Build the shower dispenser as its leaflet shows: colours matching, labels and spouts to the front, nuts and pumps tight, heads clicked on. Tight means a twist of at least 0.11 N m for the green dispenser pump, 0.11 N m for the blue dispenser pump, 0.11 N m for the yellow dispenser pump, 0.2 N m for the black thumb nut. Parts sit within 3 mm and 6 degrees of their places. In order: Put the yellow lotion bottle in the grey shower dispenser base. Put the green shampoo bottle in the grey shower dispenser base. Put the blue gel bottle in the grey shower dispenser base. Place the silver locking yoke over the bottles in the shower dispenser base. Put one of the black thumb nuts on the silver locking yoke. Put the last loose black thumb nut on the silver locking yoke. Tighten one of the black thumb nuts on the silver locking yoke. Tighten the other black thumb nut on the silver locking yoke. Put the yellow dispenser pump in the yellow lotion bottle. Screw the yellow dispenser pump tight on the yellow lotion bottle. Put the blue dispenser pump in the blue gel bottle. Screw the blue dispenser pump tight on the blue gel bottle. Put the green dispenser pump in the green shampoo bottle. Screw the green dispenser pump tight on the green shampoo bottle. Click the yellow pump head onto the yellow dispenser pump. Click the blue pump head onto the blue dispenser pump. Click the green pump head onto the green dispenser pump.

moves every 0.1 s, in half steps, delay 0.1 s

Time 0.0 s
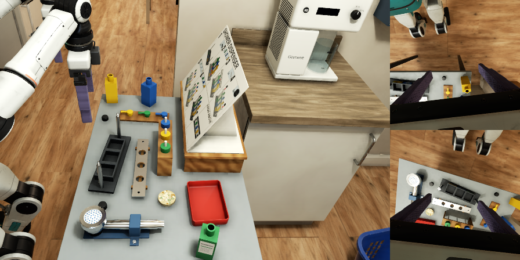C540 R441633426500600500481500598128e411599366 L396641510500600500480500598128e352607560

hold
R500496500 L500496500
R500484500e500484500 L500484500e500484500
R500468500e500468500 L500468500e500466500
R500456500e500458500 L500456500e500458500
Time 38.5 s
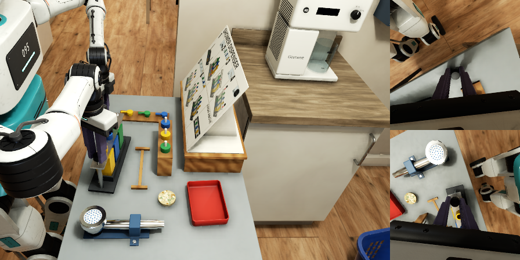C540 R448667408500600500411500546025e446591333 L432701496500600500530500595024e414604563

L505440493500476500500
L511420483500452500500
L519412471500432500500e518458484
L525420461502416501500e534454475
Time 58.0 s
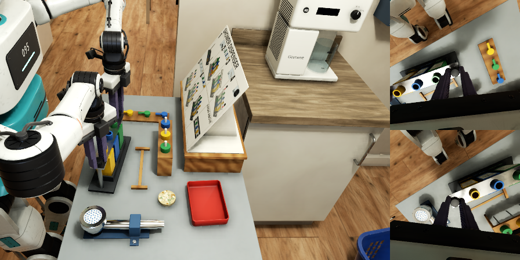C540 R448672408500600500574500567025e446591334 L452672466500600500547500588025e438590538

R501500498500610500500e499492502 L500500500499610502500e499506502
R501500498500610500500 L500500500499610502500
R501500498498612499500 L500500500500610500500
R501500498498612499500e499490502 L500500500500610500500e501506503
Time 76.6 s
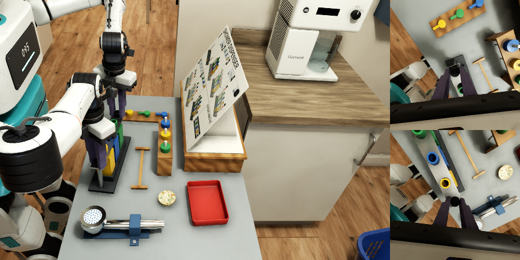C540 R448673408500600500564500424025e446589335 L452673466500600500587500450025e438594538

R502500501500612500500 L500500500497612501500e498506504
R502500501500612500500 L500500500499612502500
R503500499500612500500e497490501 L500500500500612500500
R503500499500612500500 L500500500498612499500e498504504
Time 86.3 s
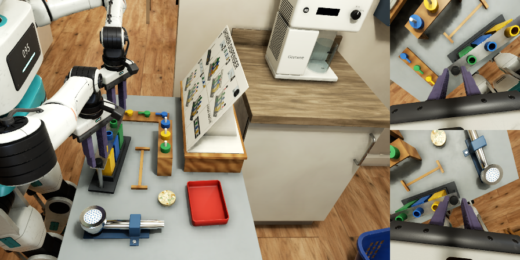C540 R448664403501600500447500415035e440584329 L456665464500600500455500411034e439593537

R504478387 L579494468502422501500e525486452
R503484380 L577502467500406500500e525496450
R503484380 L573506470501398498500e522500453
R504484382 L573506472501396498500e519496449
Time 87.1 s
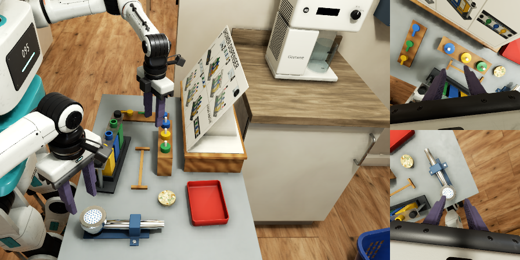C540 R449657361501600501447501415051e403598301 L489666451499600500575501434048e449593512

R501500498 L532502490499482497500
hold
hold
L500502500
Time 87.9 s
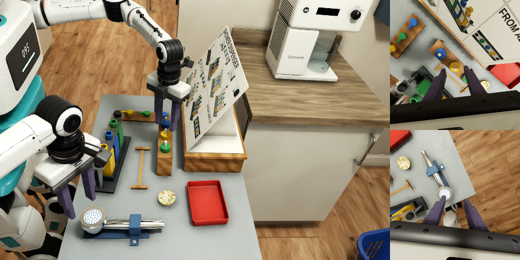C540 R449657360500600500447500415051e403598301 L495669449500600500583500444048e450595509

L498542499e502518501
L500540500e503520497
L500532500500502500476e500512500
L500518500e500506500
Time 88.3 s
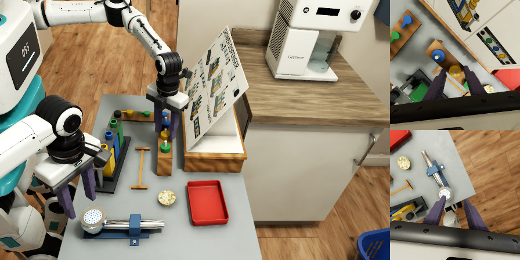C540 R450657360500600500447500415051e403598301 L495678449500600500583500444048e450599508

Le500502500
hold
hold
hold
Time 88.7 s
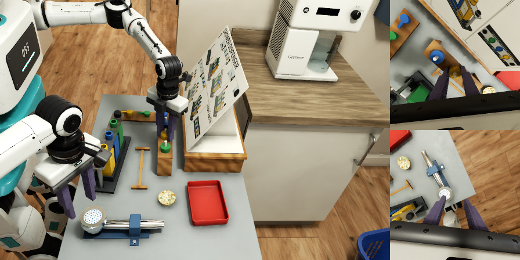C540 R450657360500600500447500415051e403598301 L495679449500600500582500443032e450599508

L500494500
L500464500500500500490
L500430500
L500406500500498500500
L496398498500494500500
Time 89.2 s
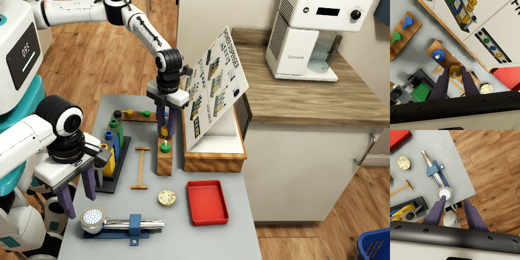C540 R450657360500600500447500415051e403598301 L495669449501600500583499444032e450593509

L479408489500478500500e491448496
L458424476502456501500e488446493
L437440463502430501500e487450490
L425450456499408502500e485450489
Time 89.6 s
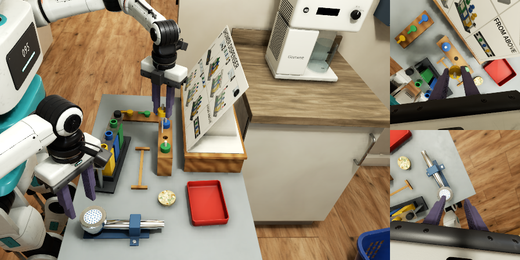C540 R450657360500600500447500415051e403598301 L488649445501600500594499466032e447582508

L426462458499396502500
L431470462499392502500
L434476461499392502500e484458482
L434480461499392502500e480452476
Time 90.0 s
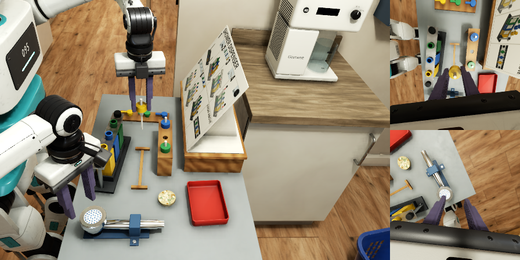C540 R450657360500600500447500415051e403598301 L471641435501600500585499553032e443571505

L426484458499394502500e477452473
L422490454500400500500e475456468
L429504457500420500500e479466467
L440524466497444501500
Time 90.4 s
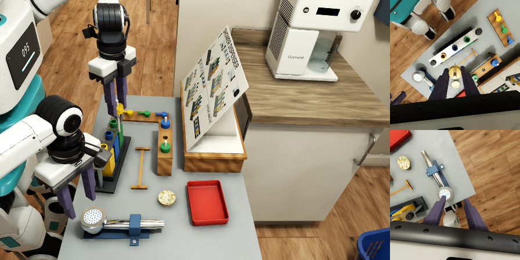C540 R449657360500600500447500415051e404598301 L456639426501600501534499594032e438562497

L463544480497462501500
L484560491499476502500
L495566496
L501566498498498499500e513520490
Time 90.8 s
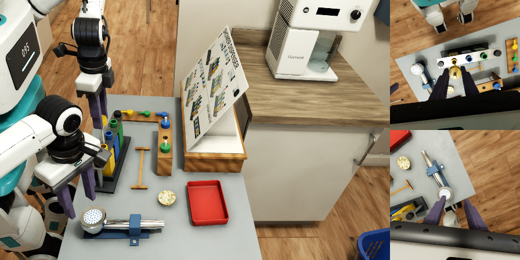C540 R450657360500600500447500415051e403598301 L449651422500600501509499600032e440564494

L500560500e509516489
L500552500
L500530500500500500500
hold
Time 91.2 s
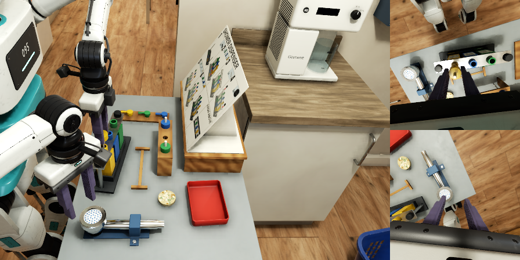C540 R449657360500600500447500415051e403598301 L449662422501600500509500600032e442568492

hold
hold
hold
L499510502493500497500
L499518502483500493500
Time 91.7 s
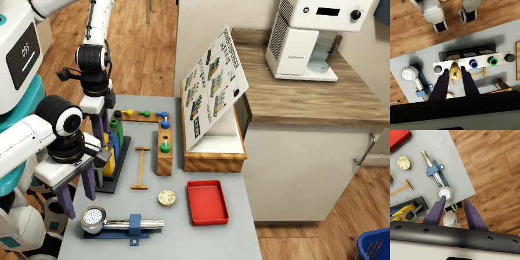C540 R450657360500600500447500415051e403598301 L449662422501600499509501600032e442568493

L499520502480500491500
L499518502483500493500
L499516502491500496500
L500514500496492500500
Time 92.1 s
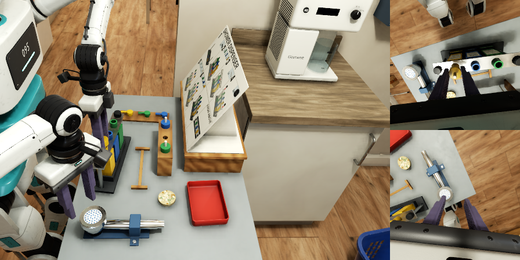C540 R450657361500600500447500415051e403598301 L449667423507599487509513599032e442568499

L501510498497452507500e494488489
L501504498495410513500e487476479
L501504498496392516500
L502504496498388516500e483476469
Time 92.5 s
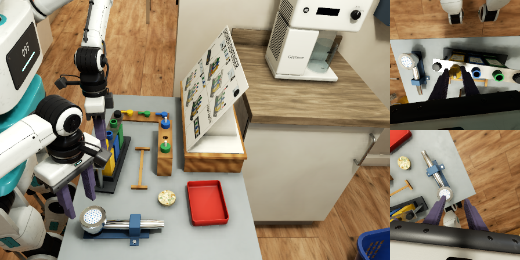C540 R449657360501600500447500415051e403598301 L449668422507599486463515592032e440564496

L502502496504388517500
L501500498511396515500
L502502501515436511500
L499506502514478508500
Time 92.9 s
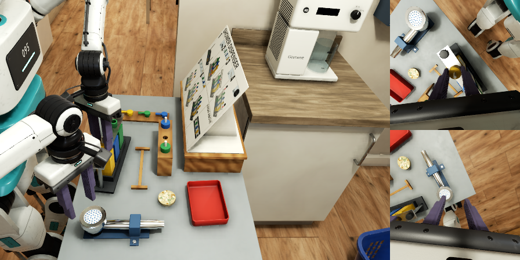C540 R449657360500600500447500415051e404598301 L449669422503600495408504538032e437562487

L499508502
L499508502
hold
hold
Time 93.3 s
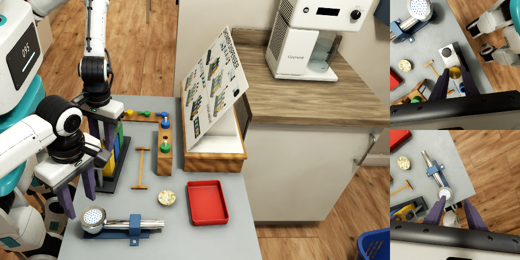C540 R450657360500600500447500415051e403598301 L449670422500600499406501534032e438563485

L500502500502500501500
hold
hold
L500502500500548500500e508510506
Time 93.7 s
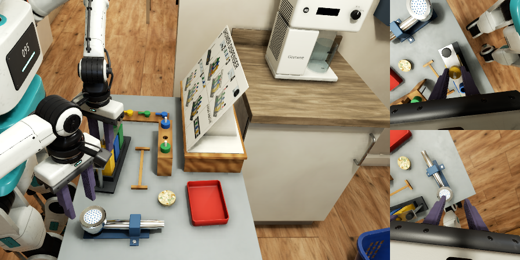C540 R449657360500600500447500415051e403598301 L449670422500600500406500534032e438563485

L500502500500596500500
L500502500500610500500e523532518
L499502502500612500500
L499502502502612501500e518532514
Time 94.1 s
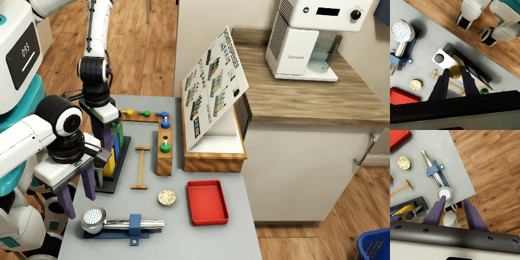C540 R450657360500600500447500415051e403598301 L449670422501600500448501586032e442569489

L500502500502612501500
L501502503502612501500e515530511
L501502503500612500500
L501502503500612500500e511526509
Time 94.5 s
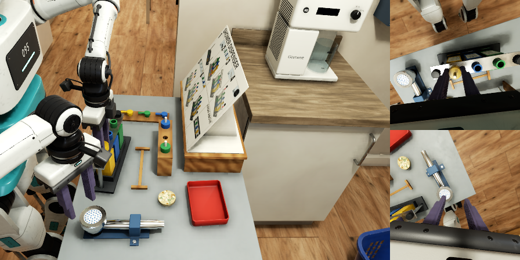C540 R450657360500600500447500415051e403598301 L449670422500600499531500595032e446576492

L500502500502610501500
L500502500503610499500
L502502501501612498500e507520505
L501502503500612500500
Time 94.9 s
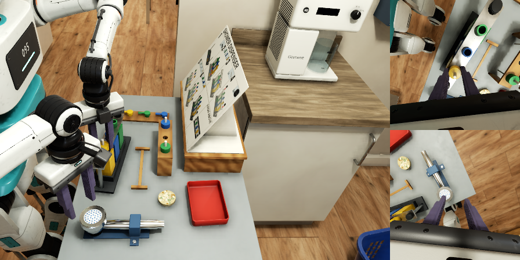C540 R450657360500600500447500415051e403598301 L449670422500600500592500538032e448581494

L502502501500612500500
L502502501501612498500e506518502
L500502500501610498500
L500502500500610500500e504514502
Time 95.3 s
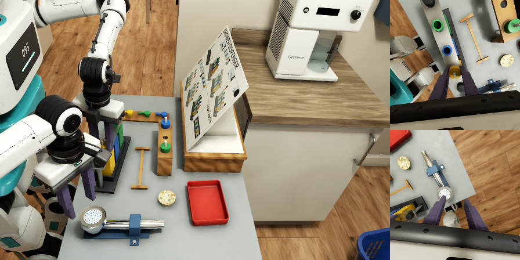C540 R450657360501600500447500415051e403598301 L449671422500600500584500446032e449586495

L502502501500612500500
L502502501500612500500
L500502500500612500500e503514503
L500502500500612500500
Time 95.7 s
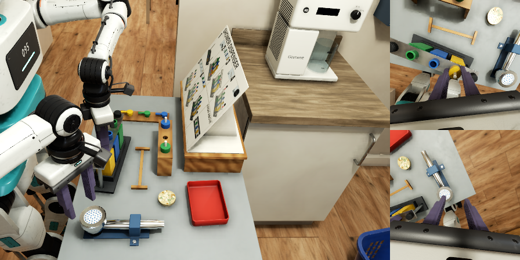C540 R449657360500600500447500415051e403598301 L449671422500600500524500403032e450590496

L500502500500612500500
L500502500500610500500e502510501
L500502500500610500500
L500502500500612500500
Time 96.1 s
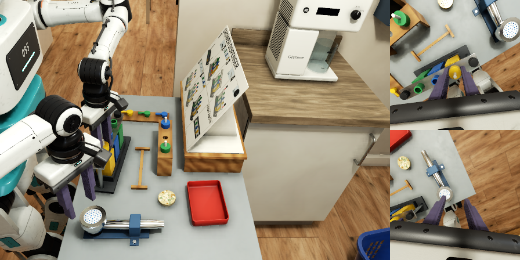C540 R449657360500600500447500415051e403598301 L449671422500600500434500425032e451593496

L500502500500604500514e502510501
L500502500500564500509
hold
hold
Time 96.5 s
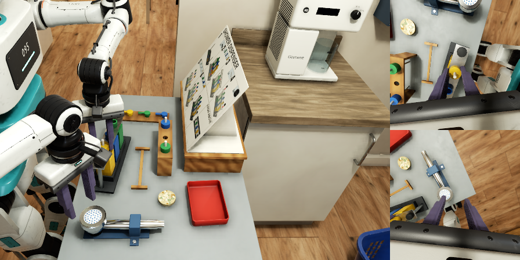C540 R450657360501600500447500415051e403598301 L449671422500600500406500465032e451594496

L500500500500500500500
hold
L500498500500492500500
L501500498500450500500
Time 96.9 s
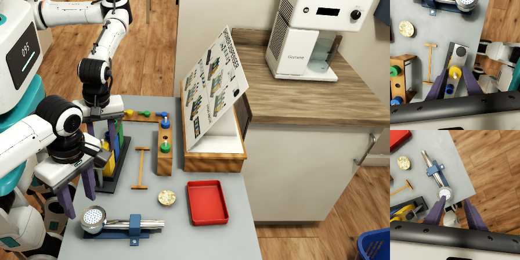C540 R449657360500600500447500415051e403598301 L449671422500600500406500465041e451594496

L501500498500406500500e498490499
L500500500500388500500
L500500500500386500500e498488495
L500500500500386500500
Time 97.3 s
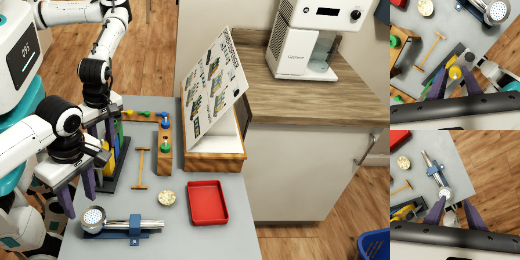C540 R449657360500600500447500415051e403598301 L449671422500600500451500413041e450592496

L500500500500386500500e497484497
L499500502500384500500
L500500500500384500500e496482494
L500500500500386500500
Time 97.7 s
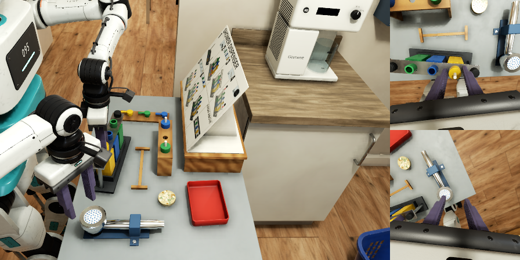C540 R450657360500600500447500415051e403598301 L449671422500600500536500407041e450588495

L500500500500386500500e495482496
L500500500502384501500
L500500500500384500500e494480493
L500500500500386500500
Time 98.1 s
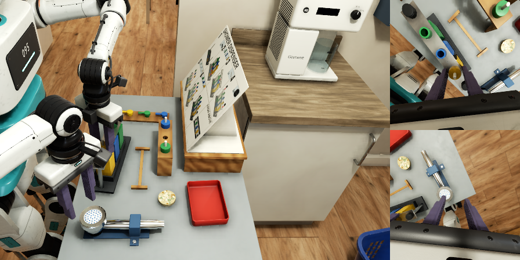C540 R449657360500600500447500415051e403598301 L449671422500600500595500469041e449584494

L499500502500386500500e494480493
L500500500500386500500
L500500500500386500500e491476490
L500500500500384500500
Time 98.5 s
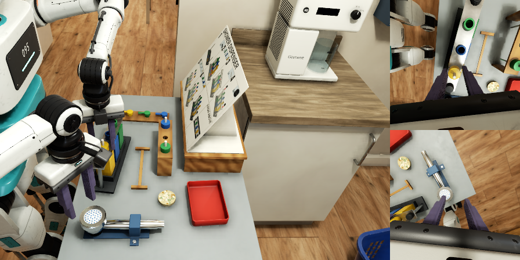C540 R450657360500600500447500415051e403598301 L449671422500600500584500554041e447579493

L500500500500384500500e489474489
L500500500500386500500
L500500500500386500500e488472488
L500500500500386500500
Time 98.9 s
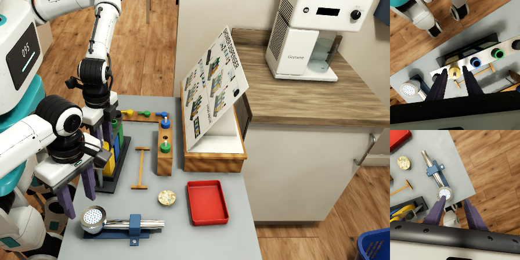C540 R450657360500600500447500415051e403598301 L449671422500600500511500599041e445574490

L500498500500386500500e485470485
L500500500500384500500
L500500500500384500500e480468481
L500500500500386500500
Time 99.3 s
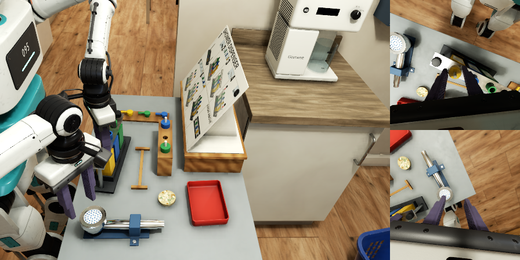C540 R450657360500600500447500415051e403598301 L449671422500600500430500571041e441567486

L500500500500394500484
L500500500500434500500e484480487
hold
L498500499500498500500
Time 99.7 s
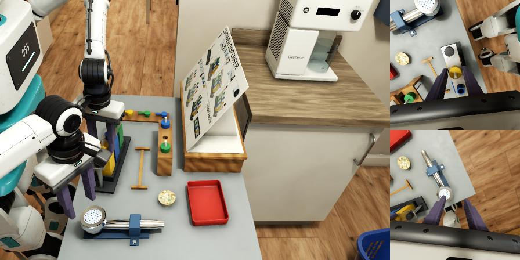C540 R449657360500600500447500415051e403598301 L449671422500600500401500517041e438563483

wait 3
L500500500500500500490
hold
hold
L500500500500550500500
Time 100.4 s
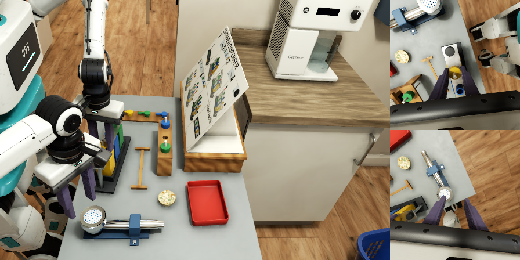C540 R450657360500600500447500415051e403598301 L449671422500600500401500517032e437562483

L500500500500598500500
L500500500499614502500e523532523
L500500500499614502500
L500500500499614502500e518530519
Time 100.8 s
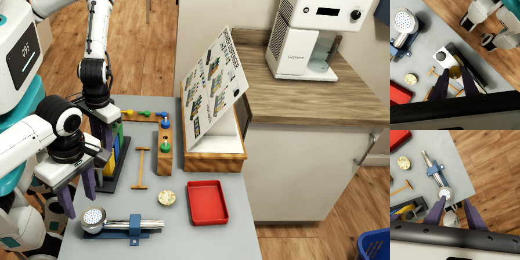C540 R450657360500600500447500415051e403598301 L449671422500600500436500577032e442569488

L499500502500614500500
L499500502500616500500
L500500500502616501500e513530510
L500500500502614501500
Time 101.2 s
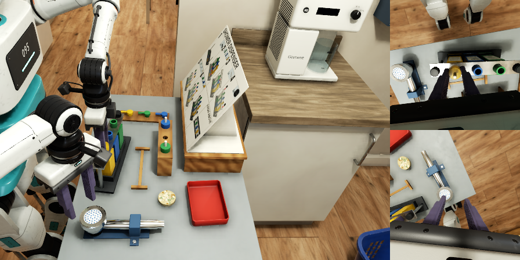C540 R450657360500600500447500415051e403598301 L449671422500600500519500598032e446576492

L500500500502614501500e510524506
L499500502500614500500
L499500502500616500500e508522508
L499500502502616501500
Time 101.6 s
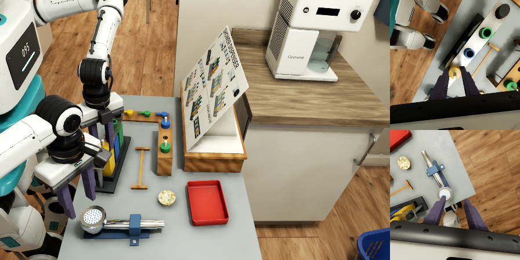C540 R450657360500600500447500415051e403598301 L449671422500600499588500548032e448582494

L500500500502614501500e506520502
L502500501500614500500
L500500500500616500500e505516504
L500500500501616498500
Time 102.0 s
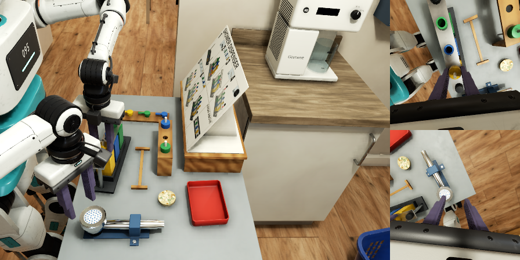C540 R449657360500600500447500415051e403598301 L449671422500600500593500462032e449586495

L500500500500614500500
L502500501500614500500e503514503
L502500501500616500500
L500500500500616500500
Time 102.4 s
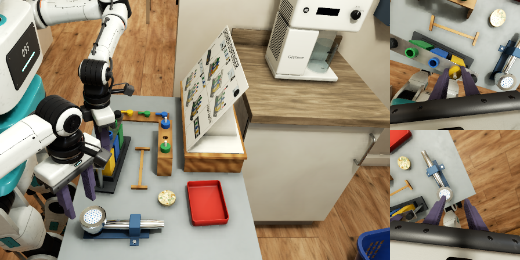C540 R449657360500600500447500415051e403598301 L449672422500600500529500404032e450590496

L502500501500614500500e502510501
L502500501498614499500
L500500500498616499500
L500500500500616500500e502510501
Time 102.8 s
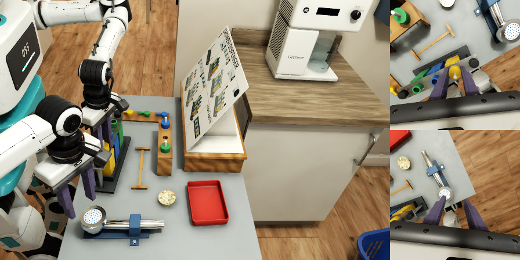C540 R449657360500600500447500415051e403598301 L449672422500600500435500424032e451594496

L500500500500606500514
L500500500500566500509
hold
hold
